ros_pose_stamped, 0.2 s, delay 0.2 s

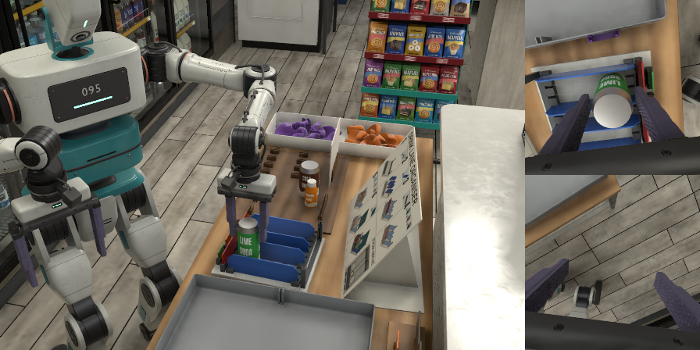R 518 -245 237, 0 0 -100, 0 -100 0, 128. L 537 179 114, 0 0 -100, -82 -57 0, 66. Base. Camera 1419 -470 968, -67 52 -53, 62 78 -1
right_pose: {position: {x: 0.5180, y: -0.2452, z: 0.2375}, orientation: {x: -1.000, y: 0.000, z: 0.000, w: 0.000}}
right_gripper: {position: 0.1280}
left_pose: {position: {x: 0.5367, y: 0.1786, z: 0.1138}, orientation: {x: -0.885, y: 0.466, z: 0.002, w: 0.001}}
left_gripper: {position: 0.0660}
base: {forward: 0.0000, left: 0.0000, turn_left: 0.000}

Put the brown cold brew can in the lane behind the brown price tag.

right_pose: {position: {x: 0.5180, y: -0.2451, z: 0.2374}, orientation: {x: -1.000, y: 0.000, z: 0.000, w: 0.000}}
left_pose: {position: {x: 0.5356, y: 0.1817, z: 0.1525}, orientation: {x: -0.885, y: 0.465, z: 0.003, w: 0.000}}
left_gripper: {position: 0.0650}
base: {forward: 0.0000, left: -0.0001, turn_left: 0.000}
